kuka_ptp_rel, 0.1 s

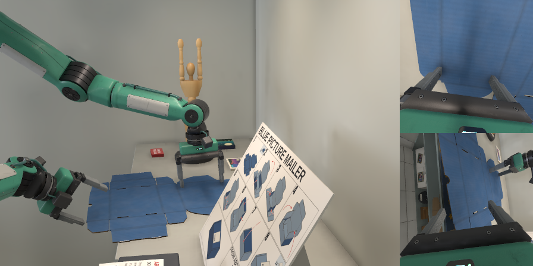R joints 26 30 -88 106 -27 -51 2, 432 11 807, 70 44 -57, 61 5 79, 98. L joints 49 9 -46 40 37 -75 -67, 734 184 788, 6 0 -100, -100 -4 -6, 110. Torso joints 779. Base. Camera 625 -1089 1266, 8 96 -25, 100 -9 -3

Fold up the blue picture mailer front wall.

R: PTP_REL {A1 0.22, A2 -0.83, A3 0.20, A4 -1.62, A5 0.12, A6 0.82, A7 0.16}
L: GRIP(110.0)
